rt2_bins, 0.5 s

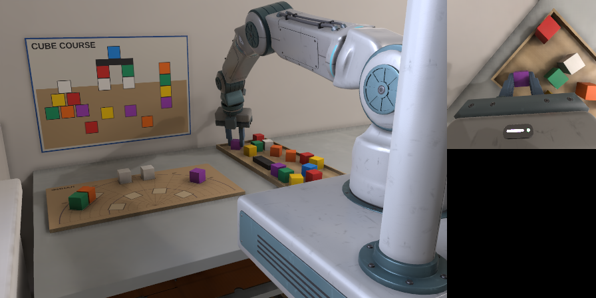R 801 -107 28, 23 -21 -95, -68 -74 0, 30. Base. Camera -318 469 382, 87 -41 -29, -43 -90 -1

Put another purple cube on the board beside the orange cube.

0 125 135 150 128 128 129 255 128 128 128
